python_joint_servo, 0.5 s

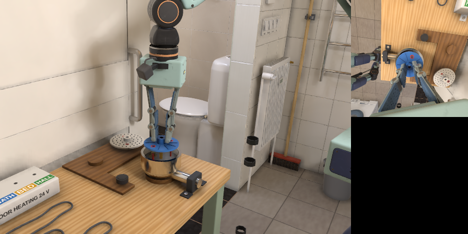R joints -17 37 33 96 -24 54 115, 425 337 120, 0 0 -100, 83 55 0, 19. Torso joints 412. Camera -114 857 454, 64 -67 -36, -71 -70 4
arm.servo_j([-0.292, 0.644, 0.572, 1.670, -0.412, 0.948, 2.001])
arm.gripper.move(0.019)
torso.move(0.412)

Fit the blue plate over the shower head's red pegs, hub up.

arm.servo_j([-0.314, 0.689, 0.540, 1.691, -0.438, 0.882, 2.020])
arm.gripper.move(0.000)
